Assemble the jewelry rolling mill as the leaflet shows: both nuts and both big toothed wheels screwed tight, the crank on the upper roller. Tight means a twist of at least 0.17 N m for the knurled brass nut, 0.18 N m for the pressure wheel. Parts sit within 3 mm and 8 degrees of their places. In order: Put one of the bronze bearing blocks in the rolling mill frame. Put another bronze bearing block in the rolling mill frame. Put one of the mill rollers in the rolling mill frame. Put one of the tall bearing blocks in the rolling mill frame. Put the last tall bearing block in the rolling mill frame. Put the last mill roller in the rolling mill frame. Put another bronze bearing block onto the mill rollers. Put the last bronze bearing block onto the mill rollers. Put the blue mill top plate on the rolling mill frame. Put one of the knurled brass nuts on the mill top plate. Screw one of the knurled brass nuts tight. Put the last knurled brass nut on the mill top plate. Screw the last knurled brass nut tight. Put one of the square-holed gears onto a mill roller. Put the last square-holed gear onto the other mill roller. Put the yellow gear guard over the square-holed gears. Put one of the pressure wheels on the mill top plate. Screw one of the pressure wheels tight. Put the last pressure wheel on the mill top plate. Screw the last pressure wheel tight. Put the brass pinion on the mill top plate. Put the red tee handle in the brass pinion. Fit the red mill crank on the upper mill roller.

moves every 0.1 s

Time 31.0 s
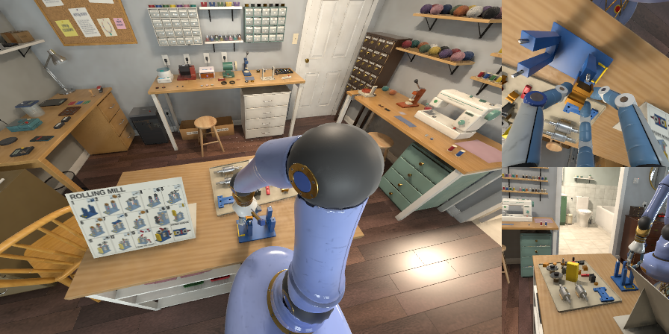C545 R497658333502599512402504482025t500469650i514508647m487508646e525533282

hold
hold
R500504500499500500500
R499509500499500499500
R499507499
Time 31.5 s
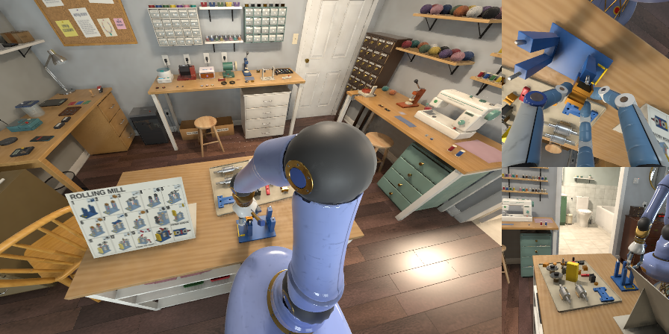C545 R497660333503599511402505482025t500469650i514508647m487508646e524534284

R500502498
R501501499497500500500
R500503501494500499500
R500505502492500498500
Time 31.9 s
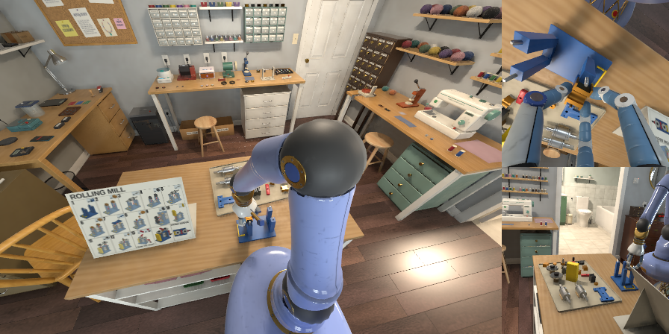C545 R497661332503600508402505482025t500469650i513507647m487507646e523535287

R500504502492500499500
R500502501494500499500
hold
R500499500500500500500
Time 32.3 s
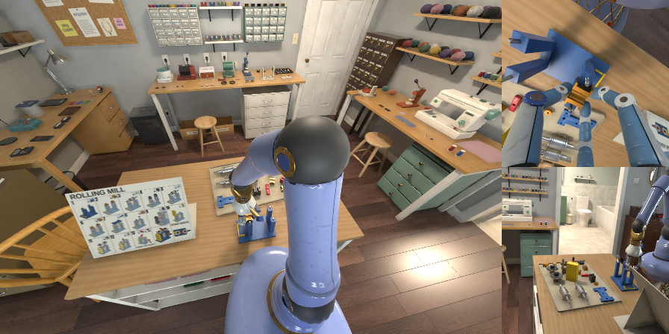C545 R497663333505600499402505481025t500469650i513507647m487507646e522537291

hold
hold
R500510500
R500521500
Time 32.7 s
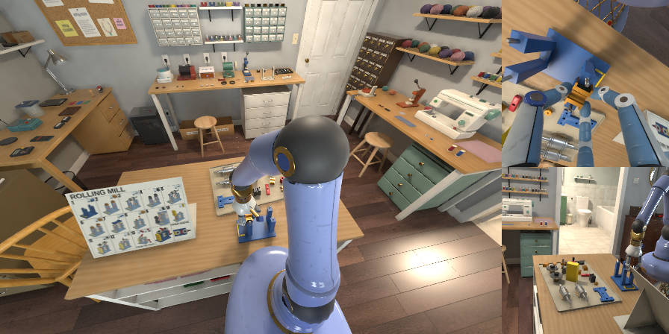C545 R497665333505600499402505481025t500469650i513507647m487507646e522537293

R500527500
R500528500
R500529499
R501527500
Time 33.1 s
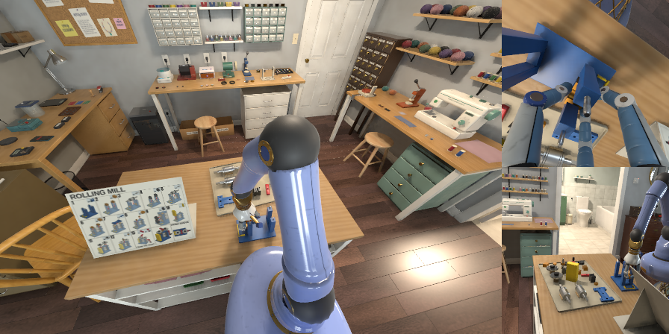C545 R497677333505600499402505481025t500469650i513507647m487507646e516543303

R500521500
R500513500
R500506499
hold
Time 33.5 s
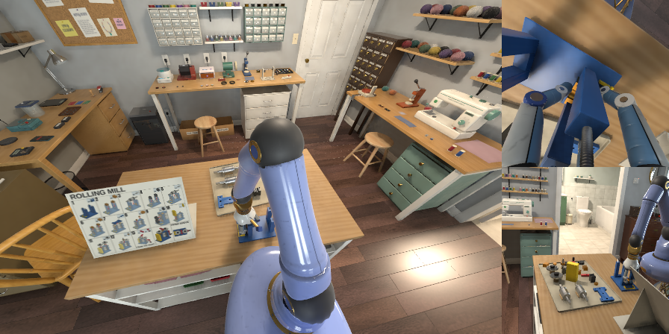C545 R497683333505600499402505481025t500469650i513507647m487507646e513546308

hold
Rt500493499i500501500m500501500
Rt500494499
Rt500495498
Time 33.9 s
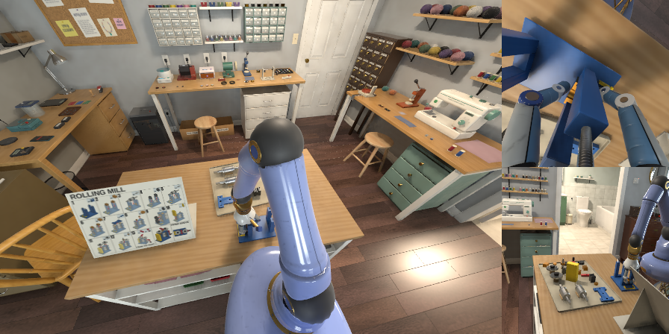C545 R497683333505600498402505481029t500464649i513508647m486508647e513546308

Rt500492499
R500502500t500490500
Rt500488500
Ri500499500m500499500
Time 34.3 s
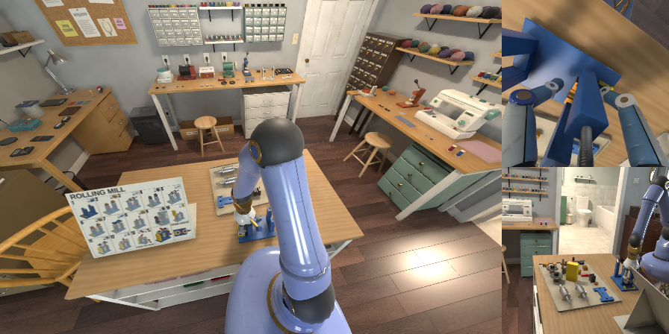C545 R497683333505600498402505481036t500453649i513508647m486508647e513546308

hold
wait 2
R499501500
R498499499500500500500i500499500m501499500
R498495499
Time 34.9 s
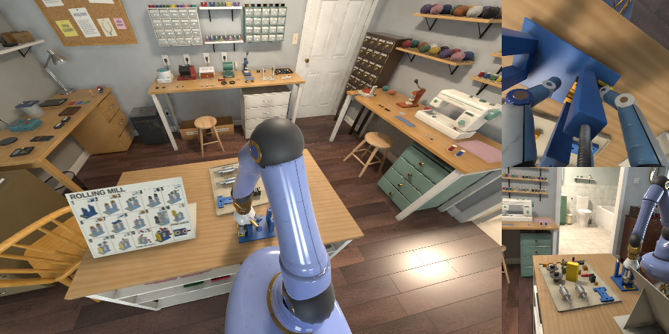C545 R497683333506600498402505481038t500450648i513508647m486508647e513546307

R498490499500500500500t500502500
R499478499t500504499
R500466500t500505499
R500461500t500504499m499500500
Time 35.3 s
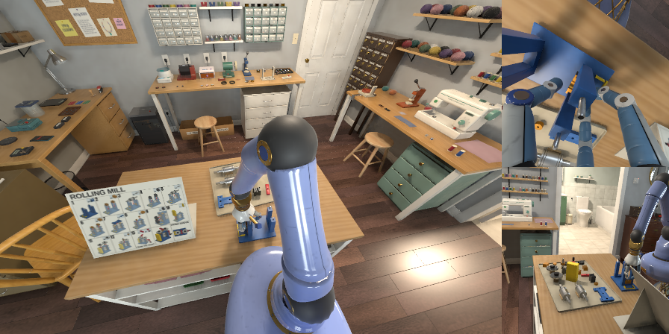C545 R496676332505600498402505481035t500453648i513507647m487507647e518541300

R501460502500502500500t500503499
R505460509500509500500
R510461517500518500500
R514472524500527500500
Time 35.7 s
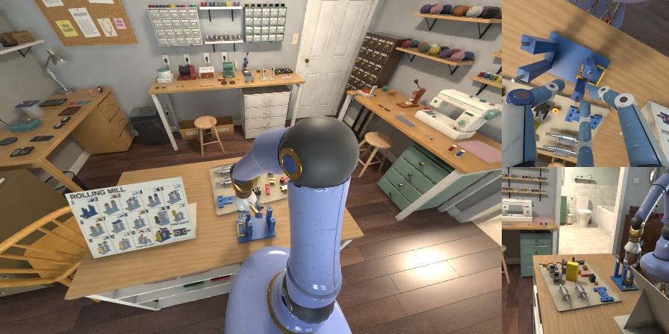C545 R498657336505600498400505494033t500457647i513507647m486507647e524535289

R517484529501533500500
R518494530501535499500
R517498528502536499500
R516501527502536500500
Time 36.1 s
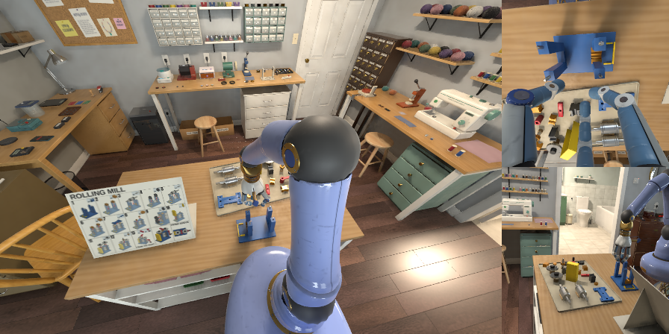C545 R505653348505600498411505544033t500457647i513507647m486507647e525536292

R515502525502536500500
R514503524502536500500e493506514
R513504522502535500500e493507513
R513505522502535499500
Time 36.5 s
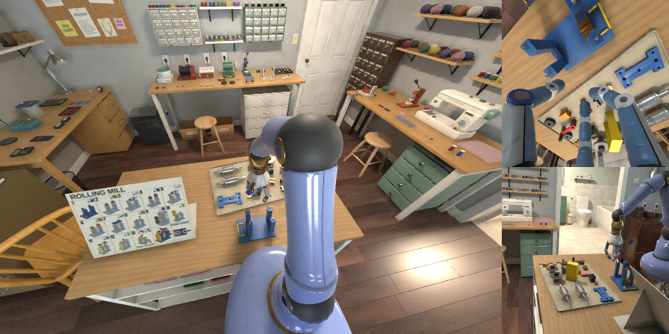C545 R511654359503600498447503584033t500457647i513507647m486507647e523539299

R513506521502535499500
R512506521502535500500
R512506521502535500500
R513506521501535500500
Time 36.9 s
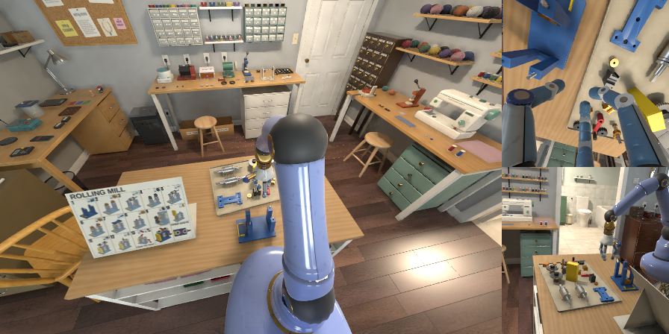C545 R517657368503600498498502600033t500457647i513507647m486507647e521543306

R512507520501535500500
R512508521502536500500
R512508521502536500500
R513508521502536500500
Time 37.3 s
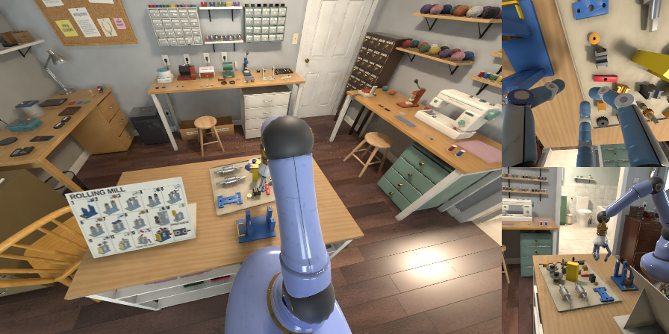C545 R522660377502600498550500587033t500457647i513507647m486507647e519548313

R513509521502535500500
R513510522501535501500
R513511523501535501500
R514513524501535500500
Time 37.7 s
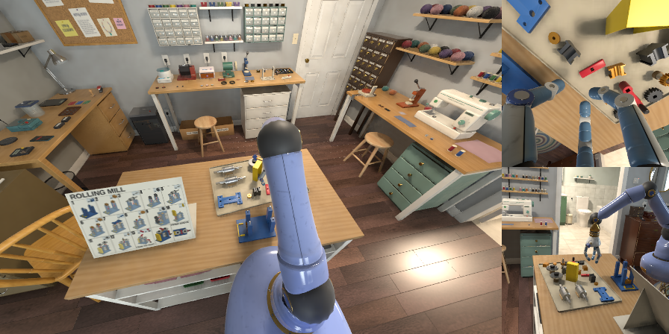C545 R527664387501600498587500549033t500457647i513507647m486507647e517556321

R515514525501535500500
R517517528501535500500
R518521529501534500500
R515523525501525500500
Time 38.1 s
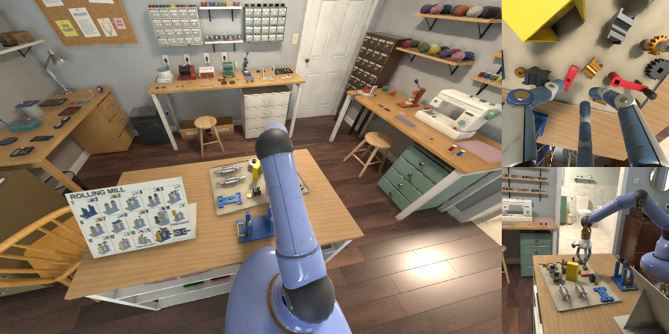C545 R533670397501600498600499505033t500457647i513507647m486507647e516568332

R511522519502514500500
R506513510502505500500
R502504503501501500500
hold
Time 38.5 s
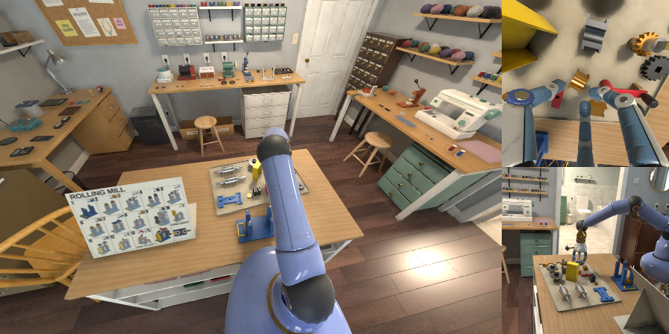C545 R537678404501600499599499486033t500457647i513507647m486507647e518575336

hold
hold
R501508499
R502517499
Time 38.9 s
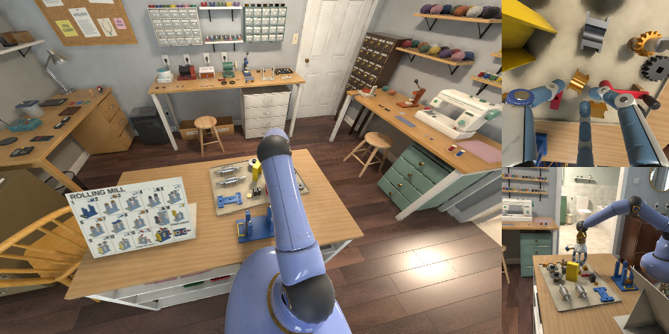C545 R538680404501600500599499486033t500457647i513507647m486507647e518575337

R502521500
R500522500
R498517500
R497510500
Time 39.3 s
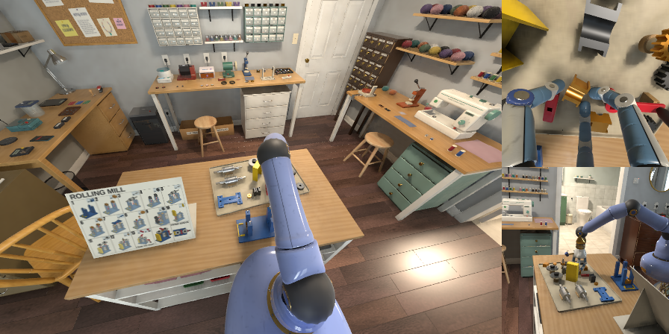C545 R537688404501600499599499486033t500457647i513507647m486507647e518580339

hold
R499500500
hold
R500500500
Rt500509500
Rt500504502
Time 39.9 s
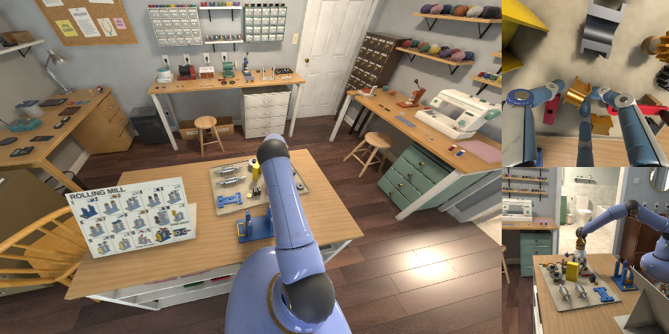C545 R537689404501600500599499486032t500458647i513507647m486507647e518581339

Rt500504502
Rt500504502
Rt500506501
Rt500508500
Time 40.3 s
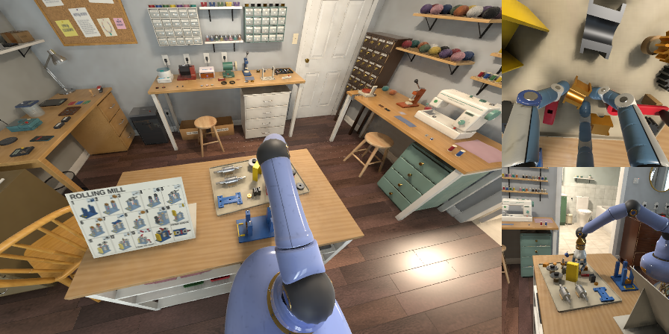C545 R537689404501600500599499486029t500464649i513507647m486507647e518581339

Rt500508500
Rt500509500
Rt500509499m501500500
Rt500510498
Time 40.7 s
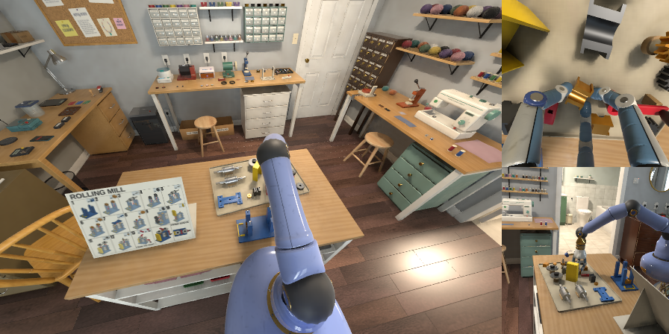C545 R537689404501600500599499486026t500470650i513509647m486509647e518581339

Ri500498499m501498499
R500500500i500496498m501495498
Ri500494498m501493498
R500498500i500492498m501492498
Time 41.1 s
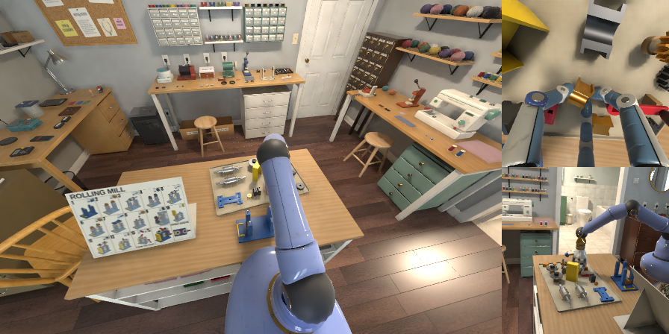C545 R537689404501600500599499486025t500471650i514510646m487510647e518581339

R500488500
R500476500
R500470499
R500472499
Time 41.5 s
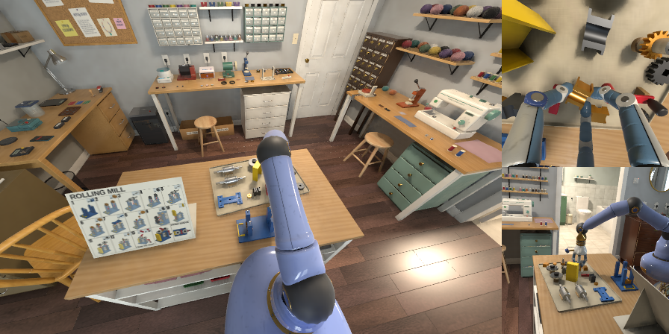C545 R537682404501600500599499486025t500470650i514508646m487508646e518576337

R500482500
hold
hold
hold
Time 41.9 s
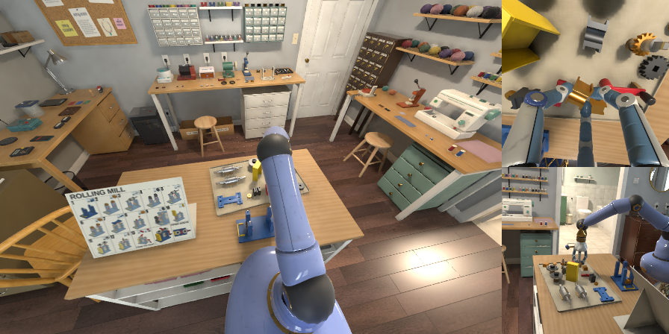C545 R537676404501600500599499486025t500470650i514508646m487508646e518574335

R500488495
R498476488501499500500
R496467474502497501500
R494464460502494502500
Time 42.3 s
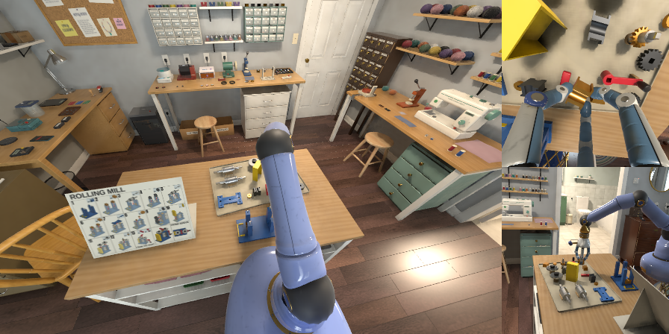C545 R536668398500600501599500488025t500470650i514508646m487508646e517565329

R493467450502492502500
R492472445502492501500
R491477442502491501500
R491480440502490502500
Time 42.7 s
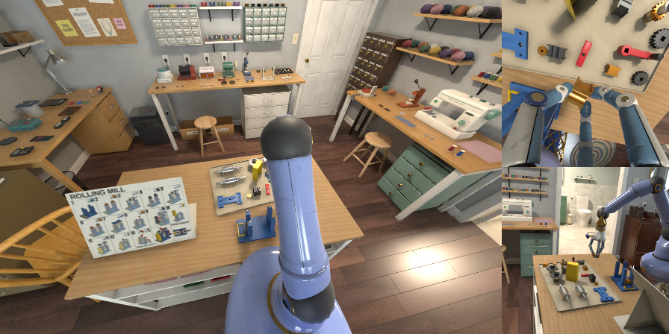C545 R533656375497600506600503500025t500470650i514508646m487508646e519545308

R491485439502491502500
R491490439502492501500
R491498440502492501500
R492506444502493501500
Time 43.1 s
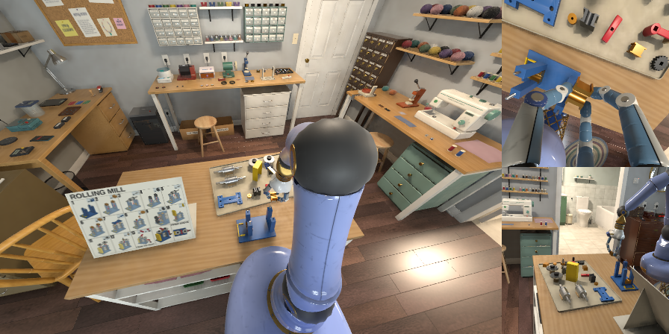C545 R529652350494599511599505513025t500470650i514508646m487508646e528534284

R494515460
R496519477499498501500
R498513491
R500504497
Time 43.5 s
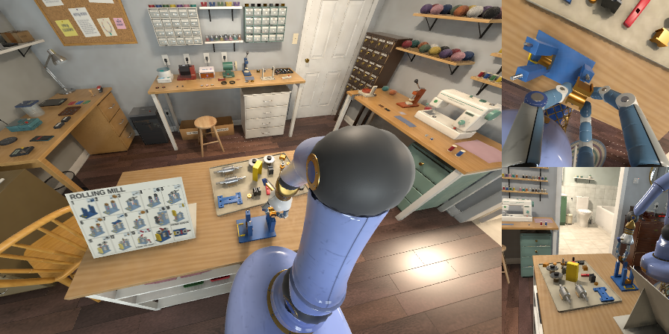C546 R527658337492599511598506517025t500470650i514508646m487508646e530532279

R500499499500500500500
R500499500
hold
hold
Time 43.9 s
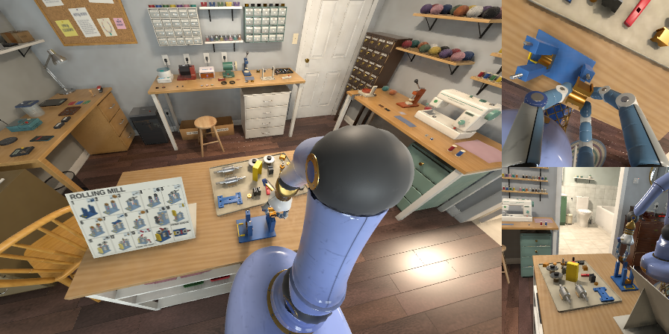C545 R527658337492599511598506518025t500470650i514508646m487508646e530532279

R500502500499499500500
R500504501
R501505501
R501505500
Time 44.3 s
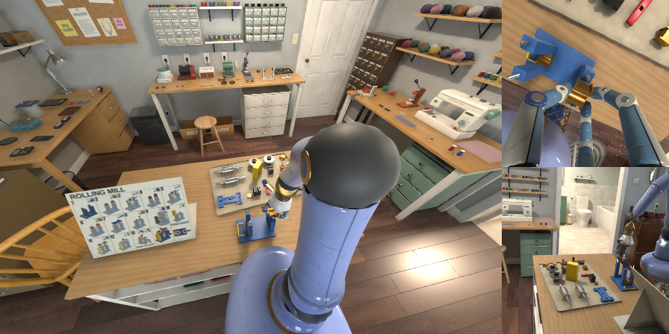C545 R528660338492599510598506518025t500470650i514508646m487508646e529533282

R500503498
R500501498
R500501499497500499500
R500503501494500499500
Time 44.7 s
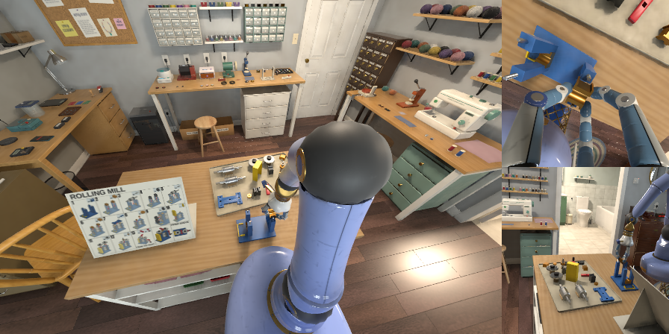C545 R527661337493599509598505518025t500469650i514508646m487508646e528533283

R500504502492500499500
R500504502492500499500
R500502501495500499500
R500500501498500499500
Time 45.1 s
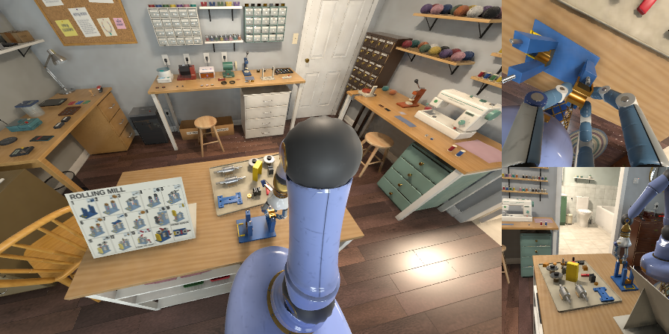C545 R527663338495600498598505517025t500469650i514508646m487508646e524535289

R500499500
hold
hold
R500510500
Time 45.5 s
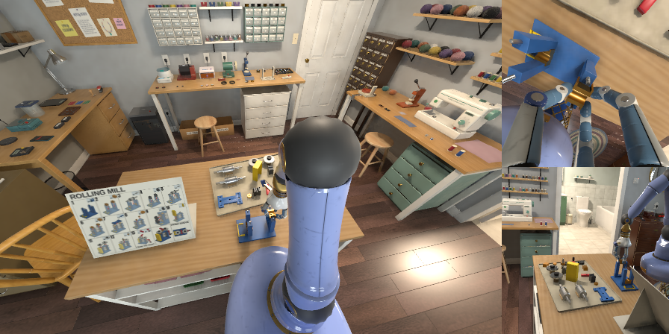C545 R527663338495600499598505517025t500469650i514508646m487508646e524536289

R500521500
R500526500
R501527500
R501528500
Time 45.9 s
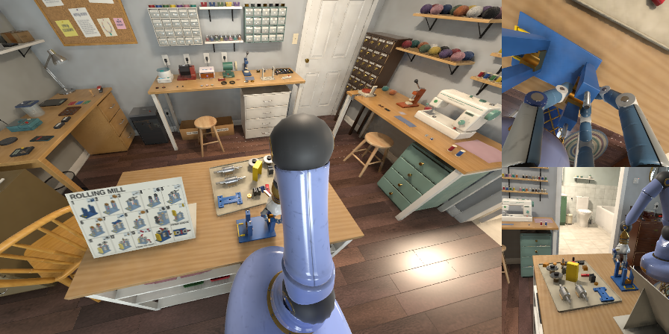C545 R527675338495600498598505517025t500469650i514508646m487508646e521540300

R500527500
R500520500e500511520
R500513499e501508513
R500506499e502504507
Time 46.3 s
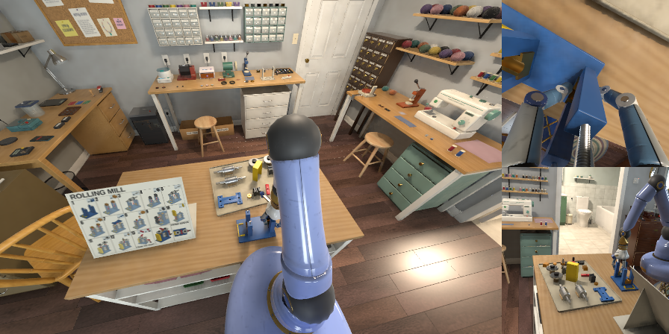C545 R527683338495600498598505518025t500469650i514508646m487508646e521545309

Re501501501
hold
hold
Rt500493499i499500500m499500500
Rt500494499i498500501m498499501
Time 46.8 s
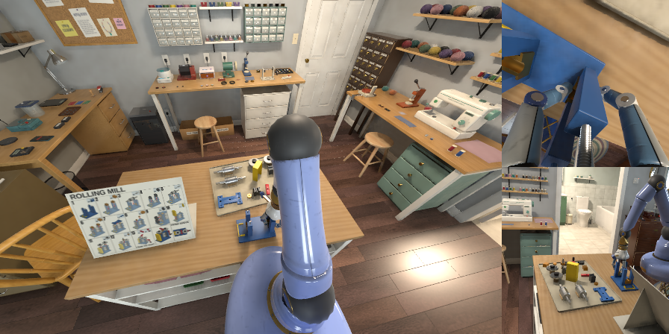C545 R527683338495600498598505518026t500468650i514508646m487508646e521545309

Ri497500501
R500501500t500492500i496500501m498498501
Rt500490500i497499499
Rt500490500i499499499m500497499
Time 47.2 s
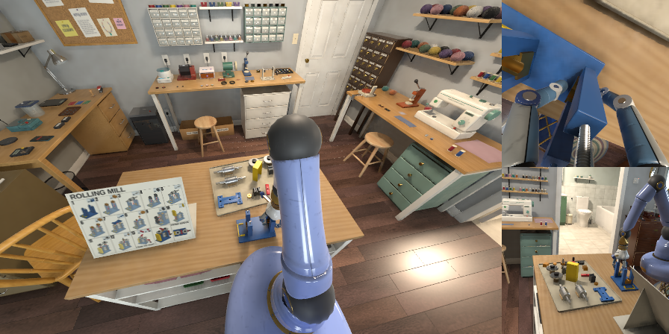C545 R527683338495600499598505518032t500459649i511508648m485508648e521545309

Rt500492500i501499499m502497498
Ri504500500
Ri506499500m503498498
Ri506498500m503498498
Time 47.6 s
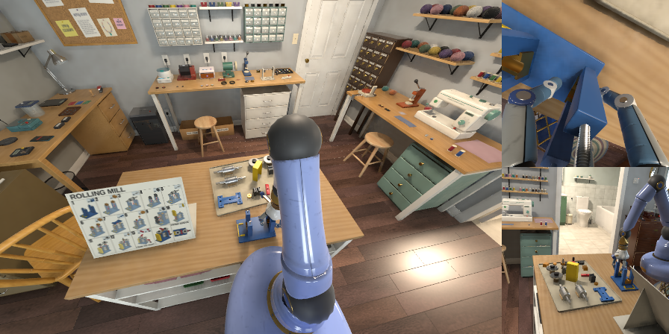C545 R527683338495600499598505518037t500451649i514508647m486508647e521545309

Ri505498499m503498498
Ri502499500
R500500500i498499500m502498500
R501499500i494499500m500498501
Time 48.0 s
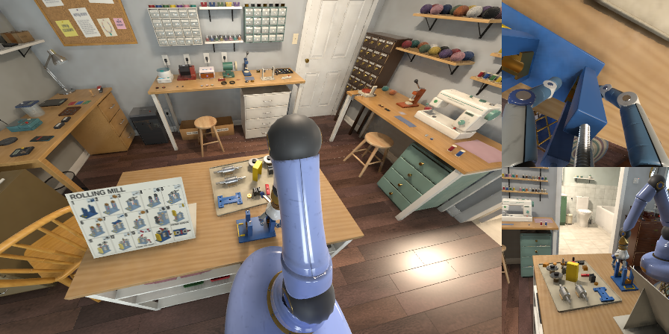C545 R527683338495600499598505518039t500451649i517507647m488507646e521545309

R502497500i491500500m499499502
R502490500i492500499m498499502
R501482500i499500500m498500501
R501472500t500502499i503500500m500501500
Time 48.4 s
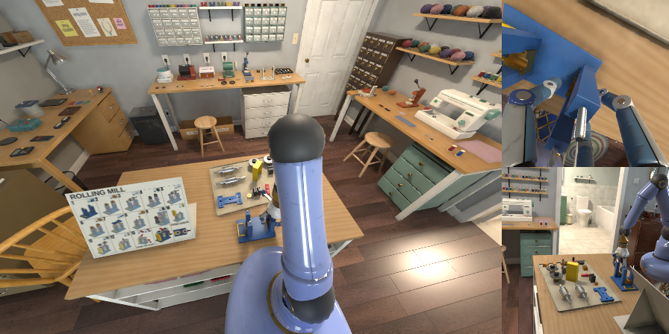C545 R528680338495600499598505518035t500451649i509508647m486507648e521543305

R500463500t500504498m500501499
R499458501t500505498
R497458504500497500500
R491463513501485500500t500502499
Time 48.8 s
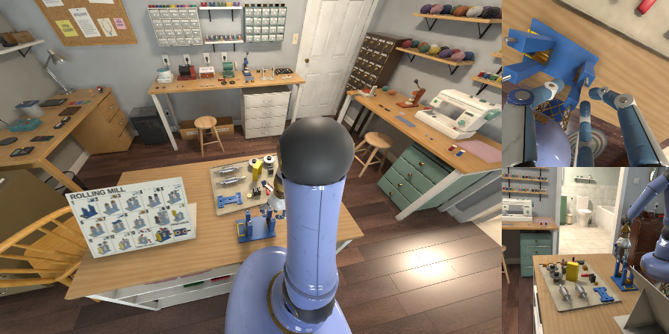C545 R528662339495600499598506519034t500456647i513507647m486507647e524535289

R483471523502473499500
R480480527502465499500
R480490526503463499500
R481496525503464500500
